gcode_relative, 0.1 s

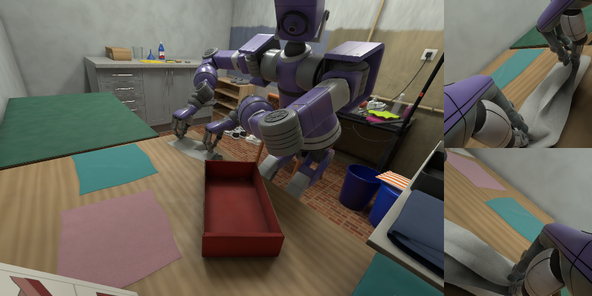R 414 -254 29, 21 5 -98, 95 21 21, 0, tips 12 38 124, 21 49 125, 4 51 126, -13 47 122. L 365 -99 32, 21 -6 -98, -94 27 -22, 0, tips 14 -39 125, 20 -52 126, 3 -50 125, -13 -47 121. Base. Camera 766 493 406, -55 -70 -46, -81 58 8

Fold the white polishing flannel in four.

T1 G91 G1 X-1.6 Y-0.9 Z-2.1 A-0.3 B1.2 C0.0 S0.0
T2 G91 G1 X-1.1 Y-0.3 Z-2.0 A0.4 B1.4 C0.0 S0.0
